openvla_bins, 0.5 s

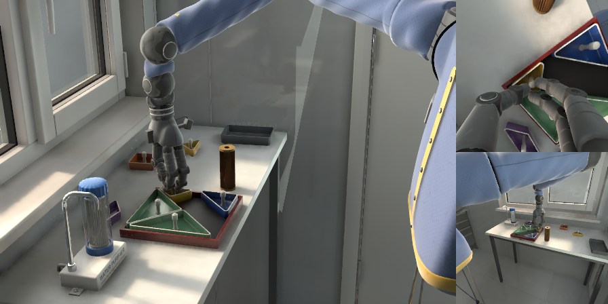R -149 80 1653, 7 94 34, 58 24 -78, 1, tips 0 -14 176, 15 14 178, -15 4 175. Base. Camera 746, -2 -93 -37

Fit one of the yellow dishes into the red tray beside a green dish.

128 128 128 128 128 128 35 128 121 128 128 134 128 128 140 130 128 128 128
